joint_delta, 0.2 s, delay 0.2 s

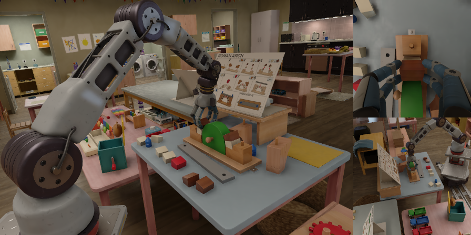R joints 39 44 79 14 54 9, 864 -388 113, 17 11 -98, 56 -83 0, 42, tips 18 -29 146, 18 29 146, -18 29 146, -18 -29 146. Torso joints 332. Base. Camera -126 -319 472, 95 5 -31, 2 -100 -9

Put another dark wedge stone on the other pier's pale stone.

R501503504501493497485t500513496i500480494m500481494r500520494 B500500500
